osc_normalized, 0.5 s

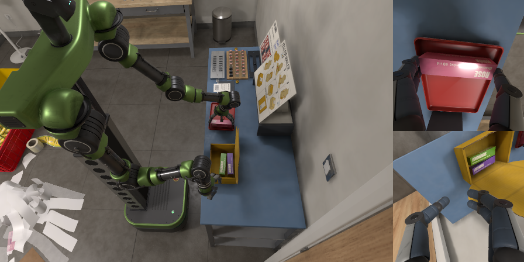R 496 -212 1020, 31 31 -90, 25 88 40, 33, tips 0 -26 145, 12 24 146, -12 24 146. L 525 292 836, 0 0 -100, -100 6 0, 126, tips 0 75 145, 12 -75 145, -12 -76 145. Base. Camera 525 -636 2155, -10 54 -83, 99 5 -9

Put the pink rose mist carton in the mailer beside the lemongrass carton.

[0.000, 0.000, 0.000, 0.000, 0.000, 0.000, 0.48, 0.000, 0.000, 0.000, 0.000, 0.000, 0.000, 0.000, 0.000, 0.000, -0.014, 0.000, 0.204, 0.061, -0.412, -0.001, -0.84, 0.000, -0.024, 0.008, 0.000, 0.032, 0.009, 0.000, 0.032, 0.016, 0.000, 0.000, 0.000]
